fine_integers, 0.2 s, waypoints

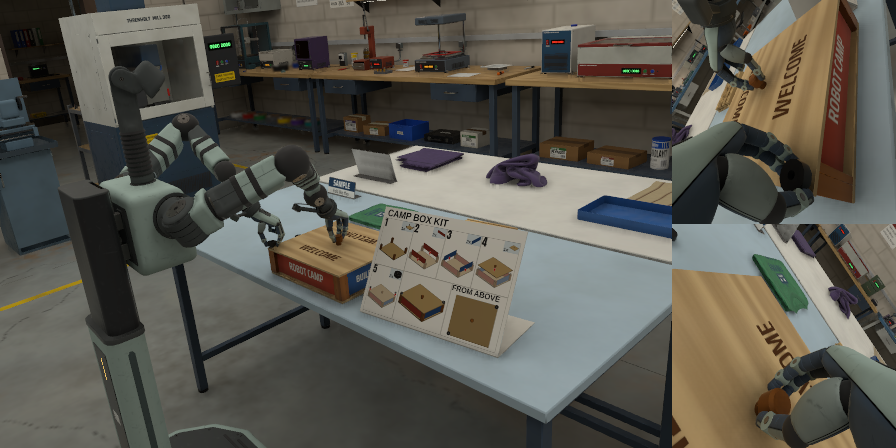R 576 -145 919, 2 2 -100, 96 26 2, 20, tips 13 22 104, 21 52 105, 6 55 105, -8 36 47. L 428 9 908, 0 0 -100, -79 62 0, 20, tips 14 -20 104, 20 -54 105, 5 -51 104, -8 -36 47. Base. Camera -475 -1592 1613, 55 76 -34, 78 -61 -10
57554,-14480,91859,19040,24980,451,1960,1278,2158,10390,2062,5207,10489,556,5550,10467,-834,3609,4692,42780,881,90818,13723,-28248,-25,1954,1369,-2017,10378,2035,-5410,10513,519,-5051,10432,-820,-3593,4738,0,0,0

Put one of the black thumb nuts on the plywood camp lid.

57579,-14469,91818,19033,24969,457,477,1540,4472,9585,1801,3960,10011,494,4294,9919,-831,3586,4708,42728,1004,90755,10949,-29426,-35,428,1669,-5217,9078,1735,-3610,9813,419,-3651,9732,-815,-3517,4795,10,10,0
